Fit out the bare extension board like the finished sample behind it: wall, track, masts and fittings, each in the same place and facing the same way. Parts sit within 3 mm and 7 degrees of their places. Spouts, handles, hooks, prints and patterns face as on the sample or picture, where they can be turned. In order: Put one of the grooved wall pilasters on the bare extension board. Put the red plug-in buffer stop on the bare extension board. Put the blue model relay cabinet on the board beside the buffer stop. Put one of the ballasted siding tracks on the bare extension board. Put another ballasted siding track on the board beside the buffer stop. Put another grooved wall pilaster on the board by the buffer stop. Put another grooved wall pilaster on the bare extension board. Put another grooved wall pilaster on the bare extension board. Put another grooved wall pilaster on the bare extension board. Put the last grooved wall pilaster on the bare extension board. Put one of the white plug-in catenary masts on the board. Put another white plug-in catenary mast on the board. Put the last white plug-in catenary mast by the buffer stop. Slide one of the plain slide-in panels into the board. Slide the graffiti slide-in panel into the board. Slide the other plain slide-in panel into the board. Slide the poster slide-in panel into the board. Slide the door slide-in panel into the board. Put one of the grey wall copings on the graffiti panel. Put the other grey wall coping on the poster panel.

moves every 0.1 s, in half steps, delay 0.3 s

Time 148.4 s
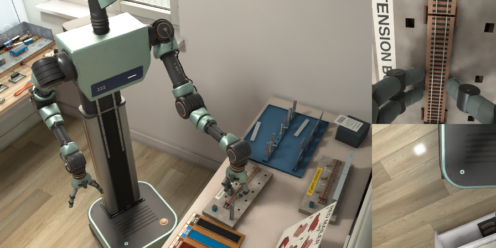C540 R373872563500600500582500558126t500425646i512574647m488574647e337765614 L539833529497600501581503441021t500520645i512482646m488482647e495769594

L499468502
L499478502
hold
hold
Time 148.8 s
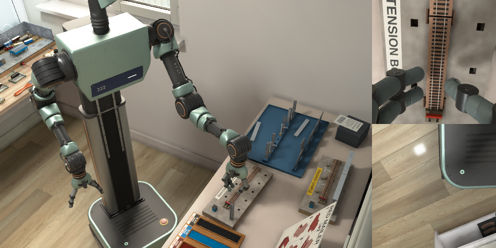C540 R373872563500600500582500558126t500425646i512574647m488574647e337765614 L539826530497600501581503441020t500519645i512482646m488482647e495769595

hold
L506496510500490500500t500501500i500499500m500499500
L515492523501478498500
L528486538501462498500
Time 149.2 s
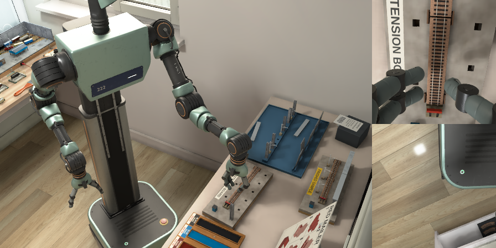C540 R373872563500600500582500558126t500425646i512574647m488574647e337765614 L539825529497600501581503441020t500519645i512482646m488482647e495769594

L535482551500446500500
L542482559500438500500
L545482563500434500500
L545480563500432500500
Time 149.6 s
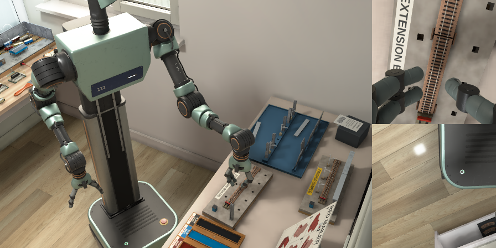C540 R373872563500600500582500558126t500425646i512574647m488574647e337765614 L544823537498600501594502465022t500520645i512481646m488481647e499771600

L545480563501432498500
L545480563503432499500
L545478563502432501500
L547478563500432500500
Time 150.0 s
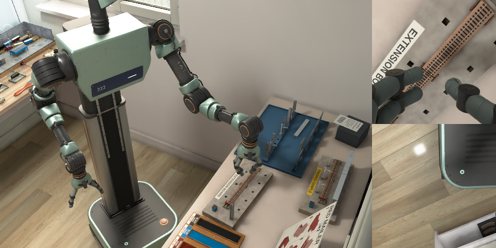C540 R373872563500600500582500558126t500425646i512574647m488574647e337765614 L553819548498600500600502508022t500520645i512481646m488481647e504772608

L546480565500432500500
L545480563500432500500
L543480562500432500500
L545478563500430500500
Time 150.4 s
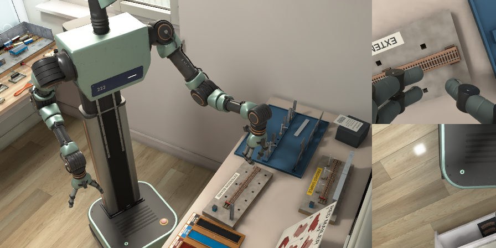C540 R373872563500600500582500558126t500425646i512574647m488574647e337765614 L563815562498600499583502556022t500520645i512481646m488481647e512771620

L543478562500432500500
L542480559500436500500
L538482554500442500500
L527486540500456500500
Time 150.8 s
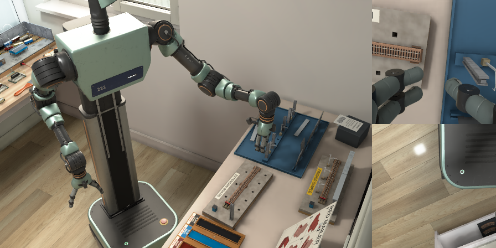C540 R373872563500600500582500558126t500425646i512574647m488574647e337765614 L574811576499600499540502592022t500520645i512481646m488481647e522766634

L518490527502470501500
L509494513502486501500
hold
hold
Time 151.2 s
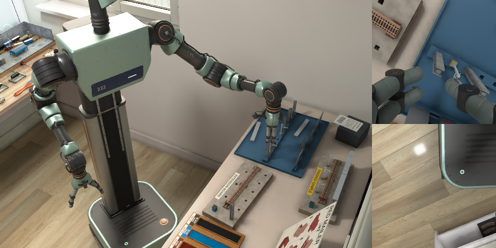C540 R373872563500600500582500558126t500425646i512574647m488574647e337765614 L581808585499600498509502600022t500520645i512481646m488481647e525762641

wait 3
L496496498
L495496497
L496498500
hold
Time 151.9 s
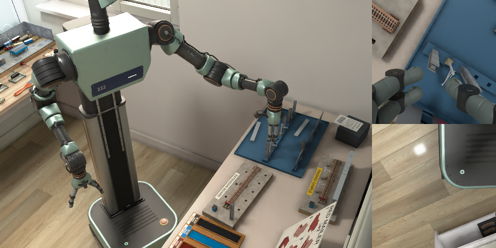C540 R373872563500600500582500558126t500425646i512574647m488574647e337765614 L582808586499600499505501600022t500520645i512481646m488481647e526761641

hold
L497512501500496500500
L497528501501496498500
L497538501
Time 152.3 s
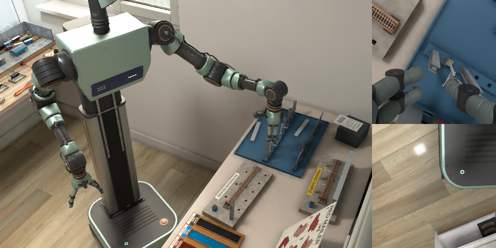C540 R373872563500600500582500558126t500425646i512574647m488574647e337765614 L581808586499600499505501600022t500520645i512481646m488481647e526761641

L497540501
L497534501
L497526501
L497512501
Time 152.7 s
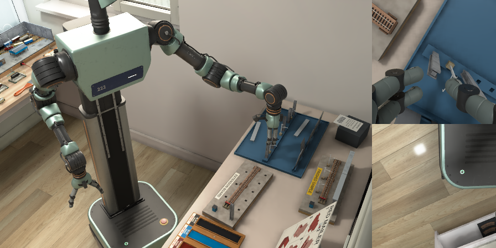C540 R373872563500600500582500558126t500425646i512574647m488574647e337765614 L582815586499600499503501600022t500520645i512481646m488481647e524763640

hold
hold
Lt500497501i500503501
Lt500494499i500507498
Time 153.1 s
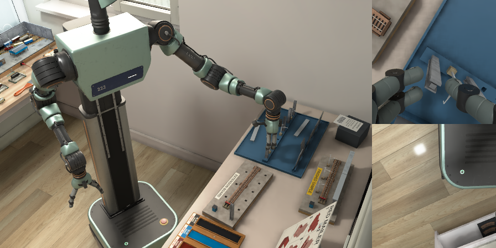C540 R373872563500600500582500558126t500425646i512574647m488574647e337765614 L581820586499600499503501600022t500520645i512481646m488481647e523764640

Lt500493499
Lt500493498i500507498
Lt500493499i500506498
Lt500493499i500506498
Li500506498
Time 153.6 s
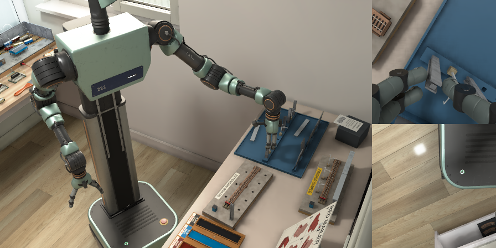C540 R373872563500600500582500558126t500425646i512574647m488574647e337765614 L581820586499600499503501600015t500516645i512486645m488481647e523764640

Lt500493498i500506497
hold
Li500507497
hold
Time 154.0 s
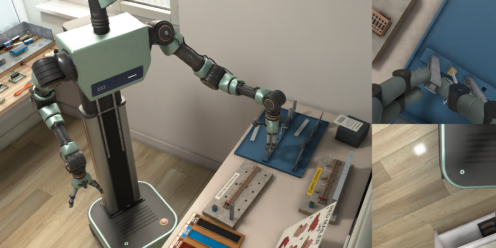C540 R373872563500600500582500558126t500425646i512574647m488574647e337765614 L581819586499600499503501600009t500511645i512488645m488481647e523764640

hold
L500486500
L498472499500498500500
L496462496500494500500
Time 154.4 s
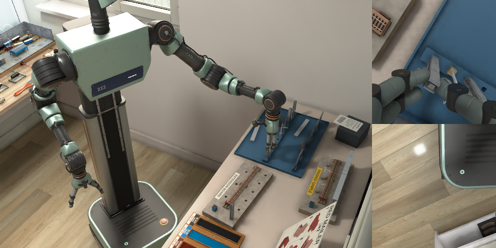C540 R373872563500600500582500558126t500425646i512574647m488574647e337765614 L581819586499600499503501600008t500510645i512488645m488481647e523764640

L491458491500486500500
L482466473500468500500
L473480455500448500500
L467490446500438500500
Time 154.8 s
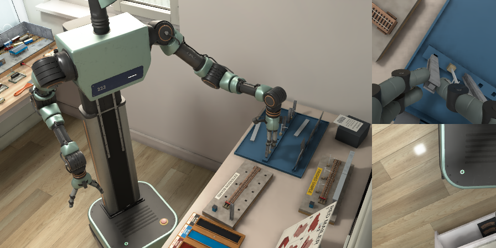C540 R373872563500600500582500558126t500425646i512574647m488574647e337765614 L581813585499600499498501600008t500510645i512488645m488481647e524763640

L466492443500434500500
L466494443502434501500
L468496444500434500500
L467498446500434500500
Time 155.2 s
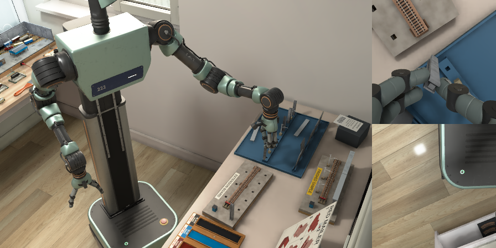C540 R373872563500600500582500558126t500425646i512574647m488574647e337765614 L576810576500600499463501593008t500510645i512488645m488481647e522765634

L467496446500434500500
L466496443500432500500
L468496444500432500500
L465498445500432500500
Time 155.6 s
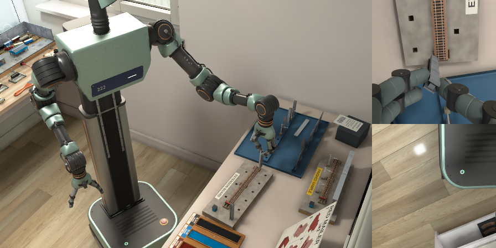C540 R373872563500600500582500558126t500425646i512574647m488574647e337765614 L569810564500600499423500564008t500510645i512488645m488481647e518768623

L467496446501434498500
L467496446501434498500
L467496446500434500500
L468496444498434499500
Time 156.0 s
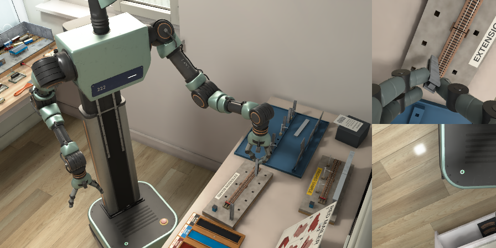C540 R373872563500600500582500558126t500425646i512574647m488574647e337765614 L561810550500600500401500514008t500510645i512488645m488481647e511768609

L468496444498434499500
L467496446500434500500
L467498446501434498500
L469496446499434497500
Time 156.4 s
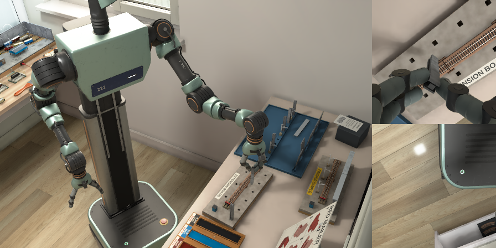C540 R373872563500600500582500558126t500425646i512574647m488574647e337765614 L555809539500600500404500471008t500510645i512488645m488481647e507767601

L467496446498432499500
L469496446498434499500
L469496446500434500500
L469498446500436500500
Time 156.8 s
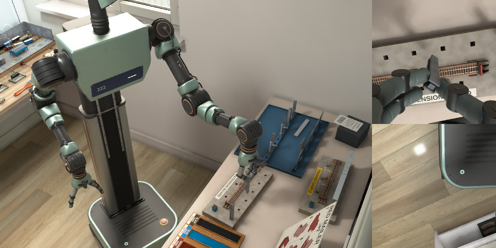C540 R373872563500600500582500558126t500425646i512574647m488574647e337765614 L549809527501600500429501429008t500510645i512488645m488481647e503763592

L472498453498444499500
L479504465498458499500
L486510479498472499500
L493516492500484500500
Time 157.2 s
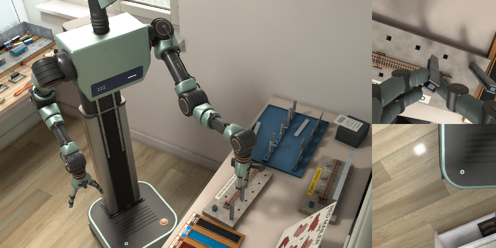C540 R373872563500600500582500558126t500425646i512574647m488574647e337765614 L542809515501600501469501405008t500510645i512488645m488481647e499757583

L498518499
L499512502
hold
hold
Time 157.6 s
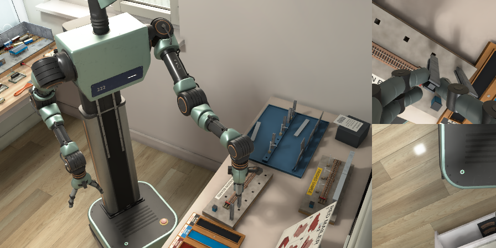C540 R373872563500600500582500558126t500425646i512574647m488574647e337765614 L540812511501600501487501401008t500510645i512488645m488481647e498753579

hold
hold
hold
L501498503
hold
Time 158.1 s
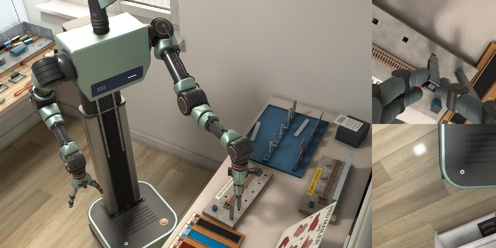C540 R373872563500600500582500558126t500425646i512574647m488574647e337765614 L540813511501600501487501401008t500510645i512488645m488481647e498753579

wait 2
L499500502500498500500
L499502502500496500500
L497502501500496500500
L498502499500496500500
hold
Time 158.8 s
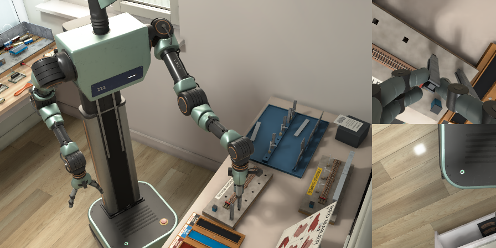C540 R373872563500600500582500558126t500425646i512574647m488574647e337765614 L540814511501600501488501401008t500510645i512488645m488481647e498753579

hold
hold
L498502504
L498504504
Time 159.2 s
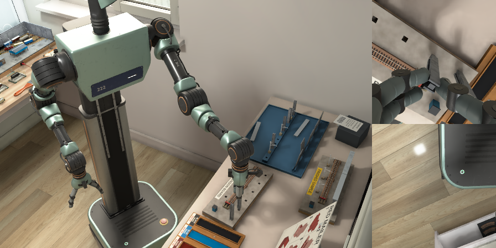C540 R373872563500600500582500558126t500425646i512574647m488574647e337765614 L540814511501600501490501400008t500510645i512488645m488481647e499752578

L499504502
L499504502
L499504502
L499508502
hold
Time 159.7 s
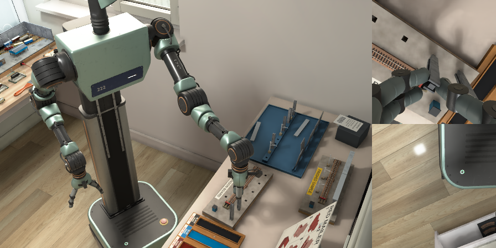C540 R373872563500600500582500558126t500425646i512574647m488574647e337765614 L540815511501600501490501400008t500510645i512488645m488481647e499752578

hold
L500502504
hold
hold
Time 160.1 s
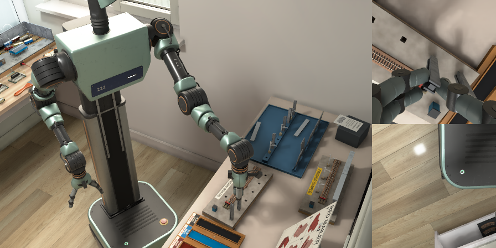C540 R373872563500600500582500558126t500425646i512574647m488574647e337765614 L540816511501600501490501400008t500510645i512488645m488481647e499752578

Lt500503499i500497499
hold
Lt500503499
Lt500503499i500497499
Lt500505500i500496500
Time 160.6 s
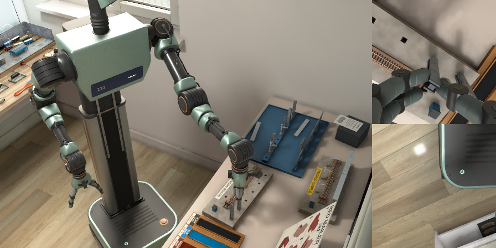C540 R373872563500600500582500558126t500425646i512574647m488574647e337765614 L540816511501600501490501400009t500510645i512488644m488481647e499752578

Lt500507501i500495502
Lt500506502i500498501
Li500500501
Li500500501
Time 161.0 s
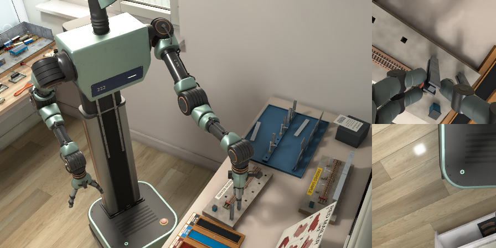C540 R373872563500600500582500558126t500425646i512574647m488574647e337765614 L540817511501600501490501400016t500515644i512483643m488481647e499752579

Li500500501
hold
Li500499501
L499496502i500498501
L499484502i500500501
L499470502
L500460509495500502500
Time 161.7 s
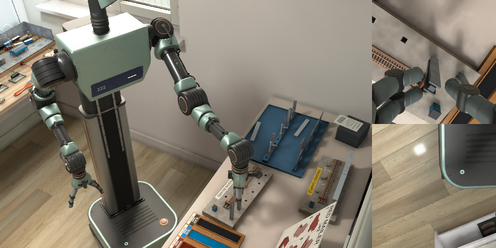C540 R373872563500600500582500558126t500425646i512574647m488574647e337765614 L540817511501600501490501400022t500520645i512480646m488481647e499752579

L505460518490498502500
L508476529484500501500
L511494532479500501500
L507512526486500502500
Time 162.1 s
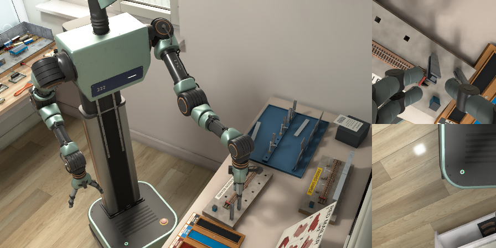C540 R373872563500600500582500558126t500425646i512574647m488574647e337765614 L540811512500600498491498400022t500520645i512481647m488481647e498754580

L505518513493500501500
L500516504
L497514501
L496514503
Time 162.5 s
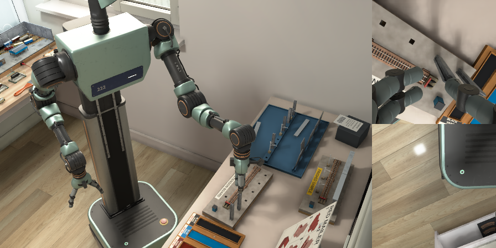C540 R373872563500600500582500558126t500425646i512574647m488574647e337765614 L542810517499599487491487401022t500520645i512481647m488481647e498763589

L498518504
L500522504
L500522504t500500501
L498518504
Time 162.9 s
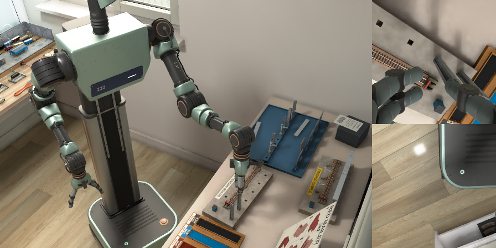C540 R372872563500600500582500558126t500425646i512574647m488574647e337765614 L542812517500599486491486401022t500520645i512481647m488481647e498764590

L497516505504500502500
L499508506
L499496506t500502502
L498480504
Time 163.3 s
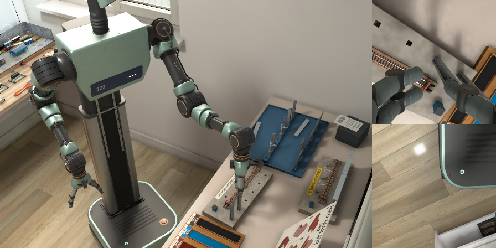C540 R372872563500600500582500558126t500425646i512574647m488574647e337765614 L542813516499599485491485402021t500519645i512481647m488481647e498764590

L499464502
L499454502t500500499
L498460504
L499476502
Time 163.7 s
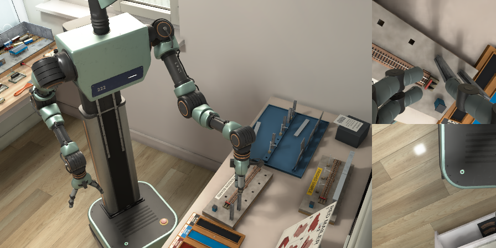C540 R373872563500600500582500558126t500425646i512574647m488574647e337765614 L542810517499599487491487401023t500521647i512481647m488481647e498764590

hold
hold
hold
L505498516
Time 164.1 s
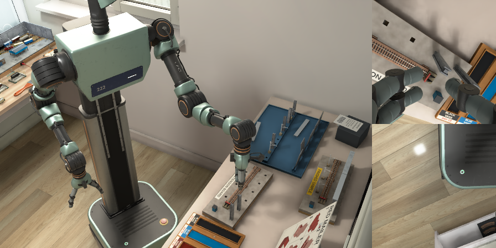C540 R373872563500600500582500558126t500425646i512574647m488574647e337765614 L542805517499599487491487401023t500521645i512481647m488481647e499763589

L515498532
L528500556503498499500
L538502572504498500500
L546504588504498500500
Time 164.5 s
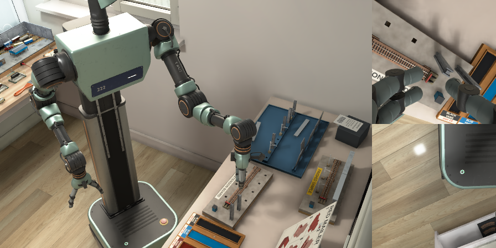C540 R373872563500600500582500558126t500425646i512574647m488574647e337765614 L543805519499599487491487401023t500521645i512481647m488481647e499764590

L549502591504498500500
L549500594504498500500
L551500595504498500500
L549502596504498500500
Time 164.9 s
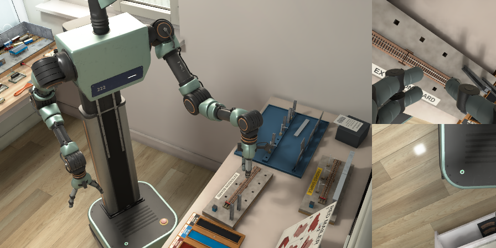C540 R373872563500600500582500558126t500425646i512574647m488574647e337765614 L551806535499599490492490401023t500521645i512481647m488481647e504768600

L549502594505498498500
L549502591505498498500
L548502593506498501500
L548502593506498501500
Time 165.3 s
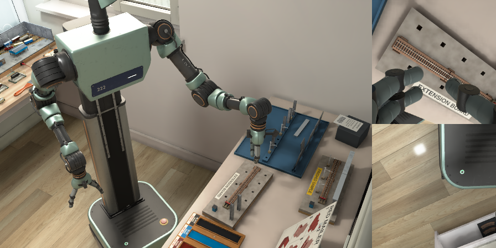C540 R373872563500600500582500558126t500425646i512574647m488574647e337765614 L564806557500600493494493400023t500521645i512481647m488481647e515769620

L549502594504498500500
L549500591503498499500
L549500594505496498500
L545502589
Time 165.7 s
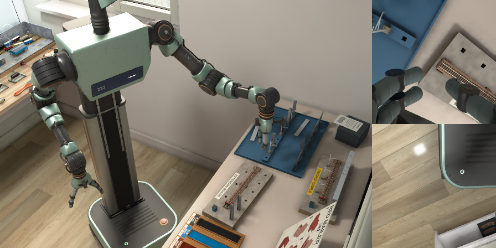C540 R373872563500600500582500558126t500425646i512574647m488574647e337765614 L573807574500600497495497400023t500521645i512481647m488481647e521766632

L539502580504498500500
L529498559
L518498536503498499500
L507498517
